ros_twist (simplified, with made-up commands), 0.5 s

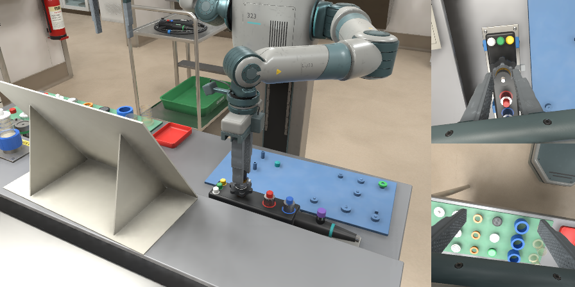R 344 -496 1131, 0 0 -100, 0 100 0, 128. L 740 169 977, 0 0 -100, -100 -3 0, 35. Base. Camera 1447 462 1520, -76 -39 -52, -45 89 -1

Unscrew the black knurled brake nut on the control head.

right_twist: {linear: {x: 0.000, y: 0.000, z: 0.000}, angular: {x: 0.00, y: 0.00, z: 0.00}}
right_gripper: {position: 0.128}
left_twist: {linear: {x: -0.001, y: 0.001, z: 0.001}, angular: {x: 0.00, y: 0.00, z: -2.06}}
left_gripper: {position: 0.035}
cmd_vel: {linear: {x: 0.000, y: 0.000}, angular: {z: 0.000}}
